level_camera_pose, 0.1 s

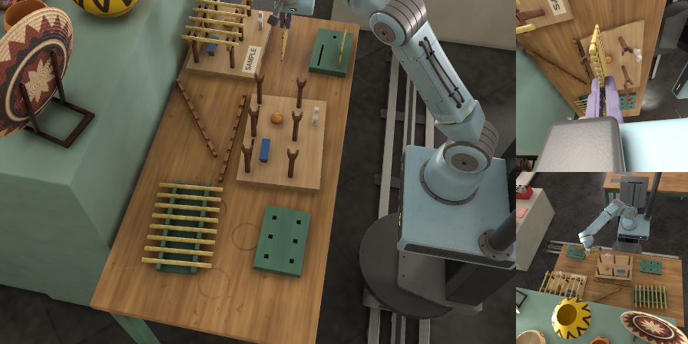R 72 964 1094, 0 100 0, 99 0 -17, 5. Base. Camera 1294, 0 85 53, 100 0 0
R518741523500600500599500483005 B500500500

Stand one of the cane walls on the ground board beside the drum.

R510736514500600500599500484000
